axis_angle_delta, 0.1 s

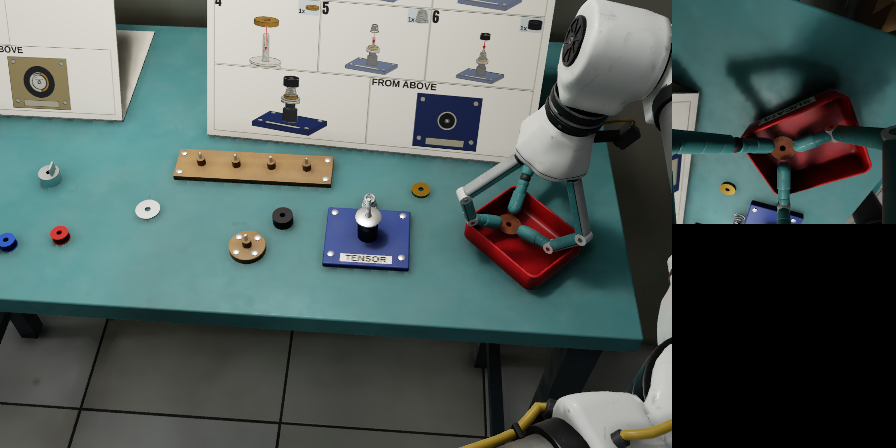R 528 -555 874, 3 18 -98, -95 32 3, 23, tips 0 -18 166, 16 9 167, -16 9 167. Base. Camera -38 -342 1622, 62 -1 -78, -4 -100 -1

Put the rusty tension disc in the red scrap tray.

position: 0.0 0.0 0.0; gripper: 2.8; thumb: 0.0 -0.2 0.0; index: 0.3 0.2 0.0; middle: -0.3 0.2 0.0
